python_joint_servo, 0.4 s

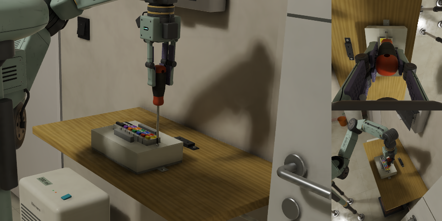R joints -29 121 61 103 -128 -107 22, 542 -218 233, 0 0 -100, -94 35 0, 30. Torso joints 618. Base. Camera -564 -897 543, 82 49 -29, 52 -85 3
arm.servo_j([-0.506, 2.103, 1.066, 1.802, -2.240, -1.863, 0.386])
arm.gripper.move(0.030)
torso.move(0.618)
base.move(0.000, 0.000, 0.000)

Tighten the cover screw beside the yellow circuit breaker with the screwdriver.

arm.servo_j([-0.506, 2.105, 1.067, 1.803, -2.245, -1.857, -0.588])
arm.gripper.move(0.020)
